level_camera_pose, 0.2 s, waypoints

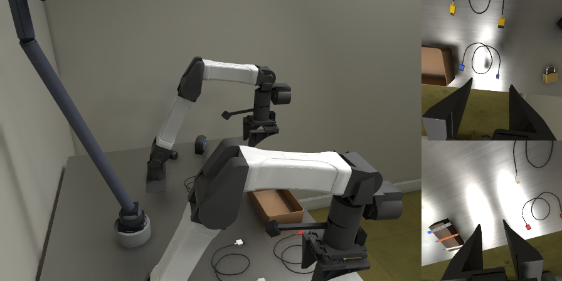R 209 559 476, -2 100 0, -12 0 99, 45. L 138 557 1060, 0 100 -5, -13 5 99, 75. Camera 1484, 0 46 89, 100 -1 0
R552640369498600500488500599045 L534639515500600495487505599075

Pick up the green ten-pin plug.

R548640372498600499479500598045
